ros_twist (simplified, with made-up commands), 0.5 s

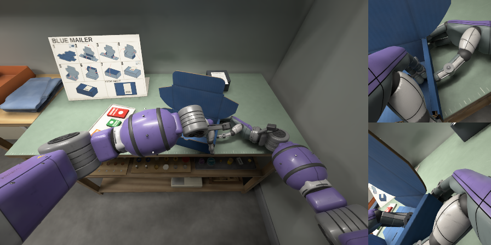R 526 -135 46, -14 98 -17, 99 12 -9, 73, tips 16 4 124, 21 91 126, 4 92 125, -12 92 121. L 461 -110 40, -21 -31 -93, -98 13 18, 80, tips 14 0 124, 17 -97 124, 4 -93 125, -12 -89 122. Base. Head 0 50. Camera 160 0 519, 64 0 -77, 0 -100 0

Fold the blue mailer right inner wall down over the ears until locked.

right_twist: {linear: {x: 0.000, y: 0.000, z: 0.000}, angular: {x: 0.00, y: 0.00, z: 0.00}}
right_gripper: {position: 0.056}
right_thumb: {thumb_x: -0.002, thumb_y: -0.002, thumb_z: 0.002}
right_index: {index_x: 0.000, index_y: 0.000, index_z: 0.000}
right_middle: {middle_x: 0.000, middle_y: 0.000, middle_z: 0.000}
right_ring: {ring_x: 0.000, ring_y: 0.000, ring_z: 0.000}
left_twist: {linear: {x: 0.000, y: -0.001, z: 0.003}, angular: {x: 0.00, y: 0.00, z: 0.00}}
left_gripper: {position: 0.079}
left_thumb: {thumb_x: 0.000, thumb_y: 0.002, thumb_z: 0.000}
left_index: {index_x: 0.000, index_y: -0.003, index_z: 0.000}
left_middle: {middle_x: 0.000, middle_y: 0.000, middle_z: 0.000}
left_ring: {ring_x: 0.000, ring_y: 0.000, ring_z: 0.000}
cmd_vel: {linear: {x: 0.000, y: 0.000}, angular: {z: 0.000}}
head: {pan: 0.00, tilt: 0.00}
